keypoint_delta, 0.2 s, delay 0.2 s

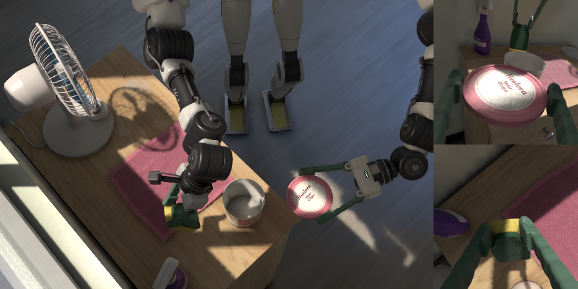R -149 1215 404, -41 90 -13, -23 4 97, 39. L 197 1243 452, -95 19 -26, -27 0 96, 117. Camera 1379, -3 90 43, 100 3 0

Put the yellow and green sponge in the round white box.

R563478518485479474463477456 L500500500502500492497500509
